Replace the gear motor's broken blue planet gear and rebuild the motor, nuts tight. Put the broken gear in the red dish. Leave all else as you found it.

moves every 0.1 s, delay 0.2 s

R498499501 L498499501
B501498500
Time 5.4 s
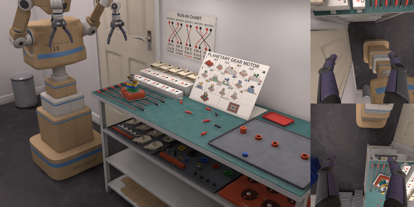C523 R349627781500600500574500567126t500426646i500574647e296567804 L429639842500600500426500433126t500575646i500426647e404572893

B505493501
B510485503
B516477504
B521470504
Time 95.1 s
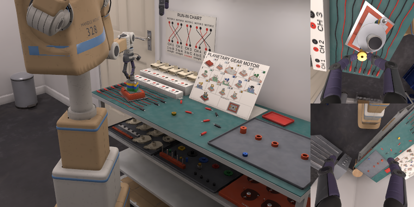C523 R505543548500600500513500599126t500426646i500574647e448484535 L456673751500600499457499410020t500518645i500482646e435615687

L499498499500498500500
Lt500487495i500520492
hold
Lt500491497i500515495
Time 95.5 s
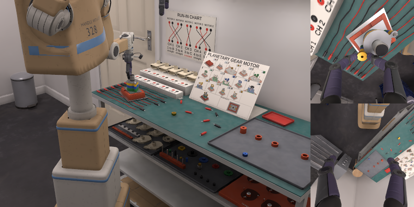C523 R505543548500600500513500599126t500426646i500574647e448484535 L456673751500600500488500401020t500519645i500482646e435615687

Lt500497499i500505499
L499498499500503500500t500501500i500499500
L499498499500515500500t500503500i500497500
L499498499500530500500t500503500
L499499499500546500500
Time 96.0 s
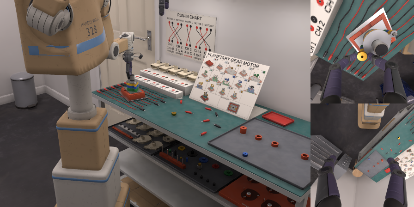C523 R505543548500600500513500599126t500426646i500574647e448484535 L456673751499600500485500401024t500520646i500480647e435615687

L499499499500557500500i500498500
L499498499499560500500t500501500
L498498500499560500500
L498498500500562500500i500499500
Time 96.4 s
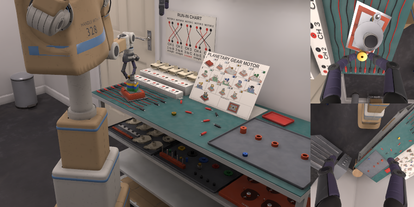C523 R505543548500600500513500599126t500426646i500574647e448484535 L456673751499600500425500433028t500523646i500478647e435615687

L499499499500561499500t500501500
L499498499500562500500
L499498499500558500500
L499498499499536500500
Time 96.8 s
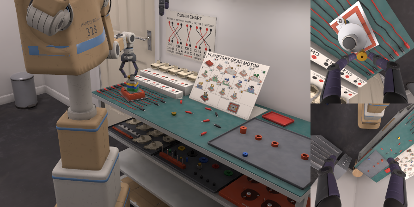C523 R505543548500600500513500599126t500426646i500574647e448484535 L456673751500600500401500517030t500524646i500477647e436615688

L499499499499515500500
hold
hold
Lt500496500i500505500
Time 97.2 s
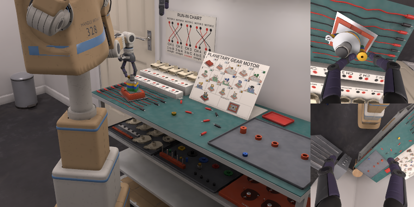C523 R505543548500600500513500599126t500426646i500574647e448484535 L456673751500600500418500558031t500524646i500477647e437614689

L499497499501498499500
Lt500496500
L499498499500496500500t500498499i500505498
L499499499500485500500t500490496i500517493
L499498499500471500500t500482492i500527487
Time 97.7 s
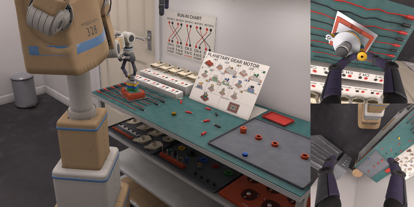C523 R505543548500600500513500599126t500426646i500574647e448484535 L456673752500600500417500556024t500521646i500480647e437614689

L498498499500456500500t500480492i500529486
L498498499500445499500t500480491i500530485
L499497499501439499500t500480491i500531485
L499497499500438500500t500481492i500530486
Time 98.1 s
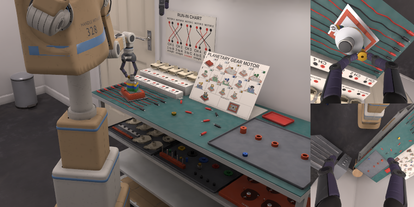C523 R505543548500600500513500599126t500426646i500574647e448484535 L456673751500600500402500521020t500518645i500482646e436615688

L499497499500438500500i500529486
L499498499500439500500t500482493i500528487
L499498499501439499500t500483493i500526488
L499497499501442499500t500484494i500525489
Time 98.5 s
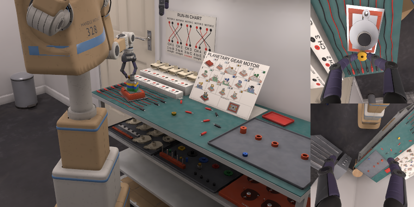C523 R505543548500600500513500599126t500426646i500574647e448484535 L456673751500600500422500437019t500518645i500482646e435615687

L499498499500463500500i500524490
L499498499t500485494
L499498499500498500500t500486494i500523490
Lt500487495i500522491
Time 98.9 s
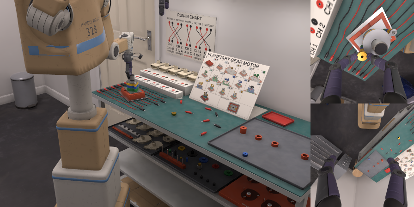C523 R505543548500600500513500599126t500426646i500574647e448484535 L456673751500600500483501401020t500518645i500482646e435615687

Lt500490496i500516494
Lt500497499i500506498
L499498499500503500500t500501500i500499500
L499498499500515500500t500503500i500497500
L499498499500530500500t500503500
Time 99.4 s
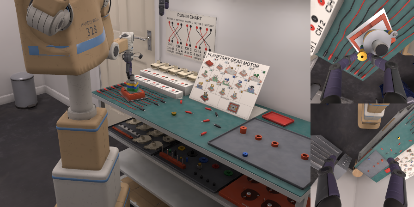C523 R505543548500600500513500599126t500426646i500574647e448484535 L456673751500600500488500401022t500519645i500481646e435615687

L499498499500546500500
L499498499500556500500i500498500
L499498499500560500500
L498499499500560500500t500501500
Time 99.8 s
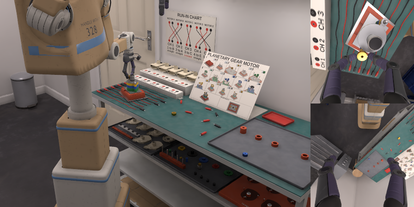C523 R505543548500600500513500599126t500426646i500574647e448484535 L456673751500600500441500419027t500522645i500479646e435615687

L498499500500560500500i500499500
L499498500500561500500
L499498499500561500500
L499498499500558500500
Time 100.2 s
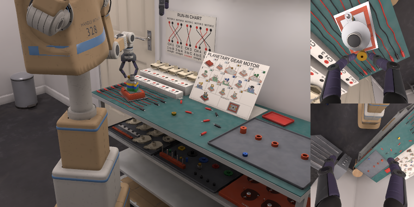C523 R505543548500600500513500599126t500426646i500574647e448484535 L455673752500600500400500494030t500523645i500477646e436615687

L499498499500537500500
L499498499500515500500
hold
hold
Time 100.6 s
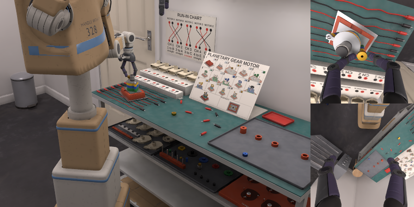C523 R505543548500600500513500599126t500426646i500574647e448484535 L456673752500600500417500555030t500523645i500477646e437614689

L499499499500498500500t500496500i500505500
hold
L499499499500498500500
L499499499500496500500t500496499i500507498
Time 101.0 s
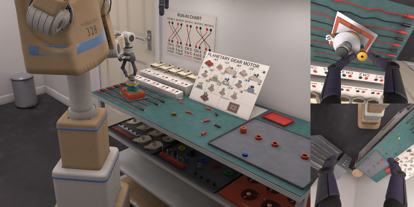C523 R505543548500600500513500599126t500426646i500574647e448484535 L456673751500600500418500557026t500521645i500479646e437614689

L499499499500485500500t500486495i500521491
L499499499500471500500t500478490i500533483
L498498499500456500500i500531484
L498498499500444500500t500480491i500530486
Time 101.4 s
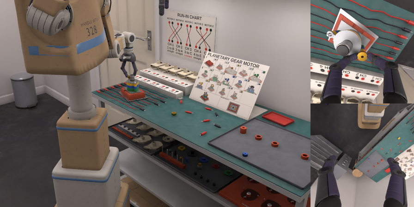C523 R505543548500600500513500599126t500426646i500574647e448484535 L456673751500600500410500544020t500519645i500482646e437614689

L499498499501440500500t500481492i500528487
L499498499501438499500
L499498499501438499500t500482493i500527488
L499498499500438500500t500483493i500526488
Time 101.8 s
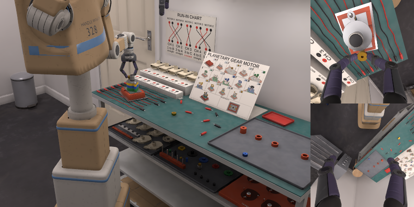C523 R505543548500600500513500599126t500426646i500574647e448484535 L456673751500600500406500467019t500518645i500482646e436615687

L499498499500438500500
L499498499500442500500t500484494i500525489
L499498499500464500500i500524490
L499498499500487500500
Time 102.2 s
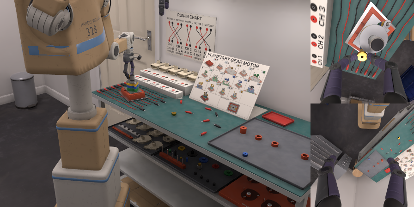C523 R505543548500600500513500599126t500426646i500574647e448484535 L456673751500600500468500405019t500518645i500482646e435615687

Lt500485494i500523490
Lt500486494i500522490
Lt500489496i500517494
Lt500496499i500506498
L499498499500502500500t500501500i500499500
